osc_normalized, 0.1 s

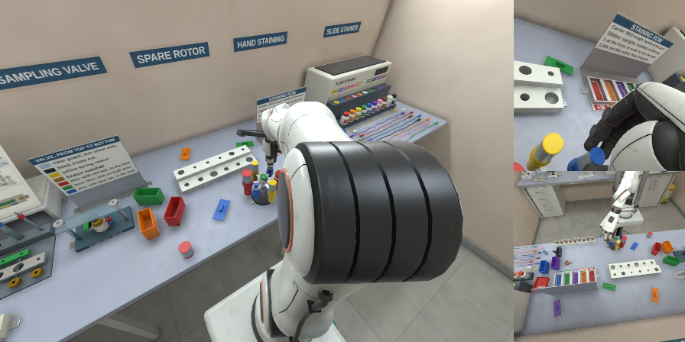R 495 -253 162, 0 1 -100, 76 -65 -1, 14, tips 21 47 176, 35 82 178, 9 82 178, -14 61 79, -32 60 72. Base. Head -32 45. Camera 10 113 702, 60 -37 -70, -52 -85 0

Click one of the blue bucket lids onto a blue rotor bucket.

[0.000, 0.000, 0.000, 0.000, 0.000, 0.000, 1.00, 0.000, 0.000, 0.000, 0.000, 0.000, 0.000, 0.000, 0.000, 0.000, 0.000, 0.000, 0.000, 0.000, 0.000, 0.000, 0.000, 0.000, 0.000, 0.000, 0.000]
